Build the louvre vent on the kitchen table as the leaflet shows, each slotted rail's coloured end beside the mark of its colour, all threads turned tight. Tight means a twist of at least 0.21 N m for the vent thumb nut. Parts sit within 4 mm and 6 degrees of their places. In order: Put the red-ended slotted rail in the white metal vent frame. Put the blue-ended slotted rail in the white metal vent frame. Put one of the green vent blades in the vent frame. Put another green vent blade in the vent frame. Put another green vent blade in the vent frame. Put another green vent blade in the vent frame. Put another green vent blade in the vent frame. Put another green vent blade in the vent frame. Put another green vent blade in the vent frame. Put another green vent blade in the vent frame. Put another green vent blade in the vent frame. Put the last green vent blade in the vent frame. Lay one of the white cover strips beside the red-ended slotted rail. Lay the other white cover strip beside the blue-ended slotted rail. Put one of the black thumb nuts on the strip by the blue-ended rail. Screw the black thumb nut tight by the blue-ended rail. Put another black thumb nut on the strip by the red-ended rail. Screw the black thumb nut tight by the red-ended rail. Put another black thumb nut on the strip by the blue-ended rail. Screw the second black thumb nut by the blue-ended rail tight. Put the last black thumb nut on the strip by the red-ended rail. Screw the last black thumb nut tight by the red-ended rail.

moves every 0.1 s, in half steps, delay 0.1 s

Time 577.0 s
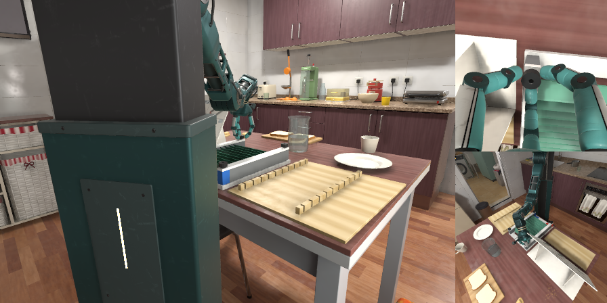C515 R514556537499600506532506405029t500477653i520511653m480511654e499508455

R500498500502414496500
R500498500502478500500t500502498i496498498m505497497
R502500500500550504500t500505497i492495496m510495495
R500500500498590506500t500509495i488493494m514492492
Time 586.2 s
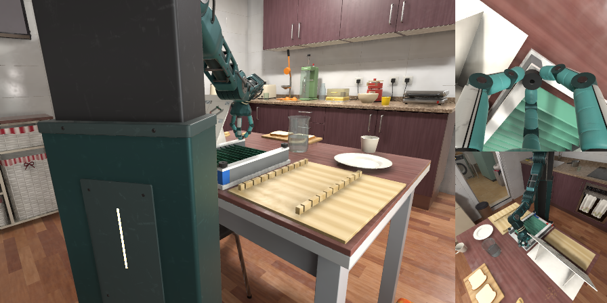C515 R514556537498600507578505438025t500480653i519511653m482511653e504500460

R502498500500494500500t500505499i497498498m506497497
Rt500509498i493496496m510494496
Rt500509497i493496496m511494496
R500498500500508500500i492496496
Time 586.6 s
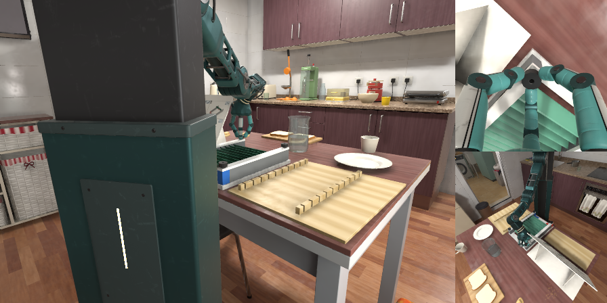C515 R514556537498600507581506442023t500481653i518510652m482510653e505497461

R502500500500540502500m510494495
R502500500498574504500
R500500500498594506500
R500500500498600506500t500506497i494497497m508496496
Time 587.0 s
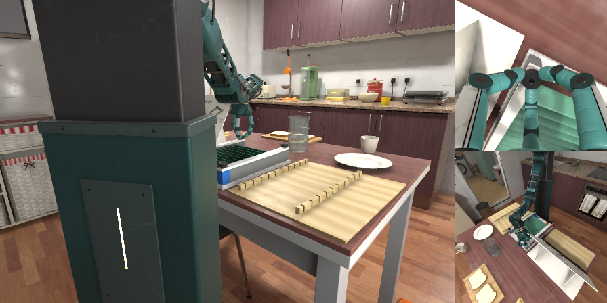C515 R514556537498600506557506418023t500481653i518510652m483510653e503503458

R500500500498600506500t500502499i498499499m503499499
R500498500500586506500t500499500i501500500m499500500
R498498500502522500500t500499500i501501500m499501500
R498500500502450496500t500498500i502501500m499501500
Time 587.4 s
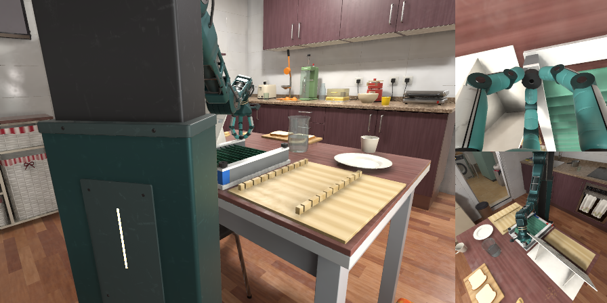C515 R514556537498600507498507400025t500480653i519511652m481511653e496511453

R500500500500410494500t500497500i502501500m498501500
R502500500500400494500t500501499i500500501m504498499
R500500500502400494500m506497499
R500500500502412496500t500501500i501500500
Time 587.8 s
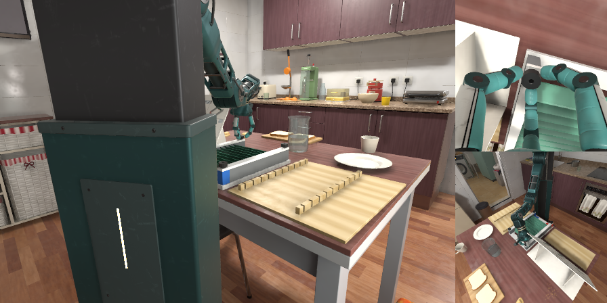C515 R514556537499600506548506412028t500478653i520512652m481511653e501506456

R500498500502478500500t500502499i497498498m504498498
R504498500500550504500t500505498i492495496m508496496
R502502500498592506500t500509496i488493494m512493493
R500500502498598506500t500506497i492495496m509495495
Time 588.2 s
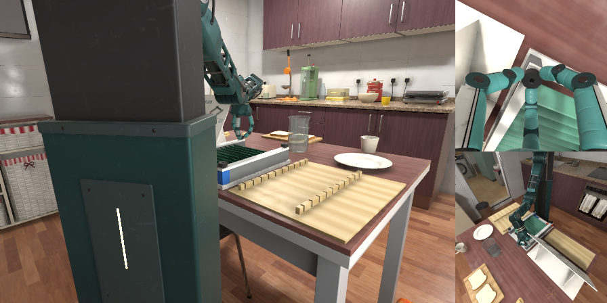C515 R514556536498600507557506418024t500480652i518510652m483510653e503503458

R500500500498600506500t500502499i499499499m503499499
R500498500500586504500t500499501i502501501m499501501
R500498500502522500500t500498501i503502501m498501501
R500500500502450496500t500498500i503502501m498501500
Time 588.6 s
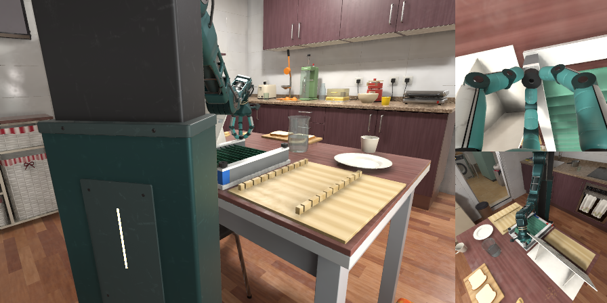C515 R514556537499600507499507400026t500479652i519511652m482511653e496511453

R502502500500410494500
R500502500500400494500t500503500i498499500m505497499
R500500502502400494500t500504500i496498500
R498498502502414496500t500504500
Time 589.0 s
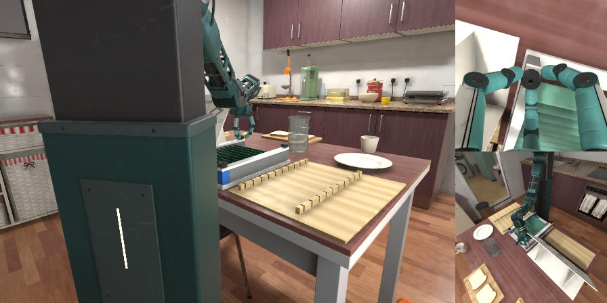C515 R514556536499600506556506417027t500479652i520512652m482510653e501506456

R500498500502478500500t500499500i496498500m501500499
R502500500500548504500t500503499i497498498m506496497
R502500500498590506500t500506497i493496496m512493494
R498498500498600508500i494497497m510494496
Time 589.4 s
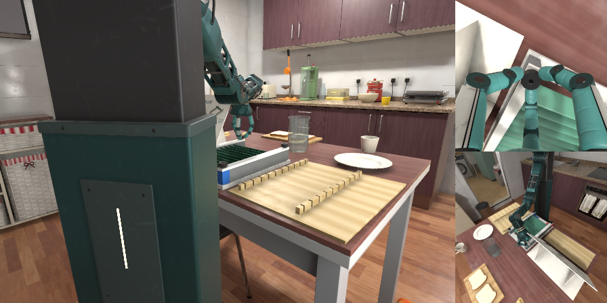C515 R514556537499600507558506419024t500480653i517510652m482510653e503503458

R498498500498600506500t500502499i499499500m503498499
R498498502500586506500t500499500i502501501m498501500
R498498502502522502500t500498500i502501501m497502500
R500500500502452496500t500497500i502501500
